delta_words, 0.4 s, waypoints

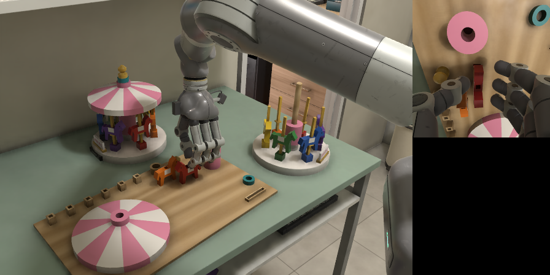R -26 554 872, -1 99 -16, 61 -12 -78, 34, tips 0 -29 175, 30 28 178, 0 28 178, -30 28 178. Base. Camera 635, 0 50 87, 100 -1 0

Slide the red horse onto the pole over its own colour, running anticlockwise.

R left 12 down 26 near 10 tipaway 0 close 1t500500501i500500501m500500501r500499500 B500500500
